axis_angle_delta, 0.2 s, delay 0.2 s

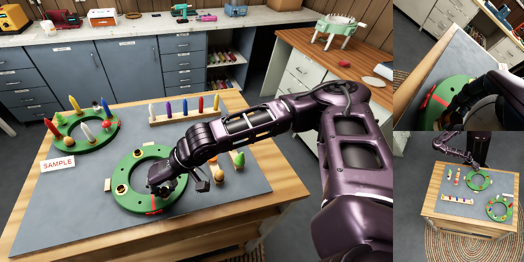R 370 -24 936, 1 2 -100, 24 97 2, 13, tips 13 26 104, 20 51 105, 4 54 105, -9 35 47, -18 35 43. Base. Head -20 46. Camera 127 -29 1401, 65 -23 -72, -33 -94 0

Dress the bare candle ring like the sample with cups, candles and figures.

position: -0.1 0.0 -1.5; rotation: 0.91 -0.42 0.02 1.6; gripper: 0.0; thumb: 0.0 1.4 -0.5; index: -0.1 -0.7 -0.2; middle: 0.0 -0.8 -0.4; ring: 0.0 0.1 -0.1; little: 0.1 0.0 0.0
base: 0.0 0.0 0.0
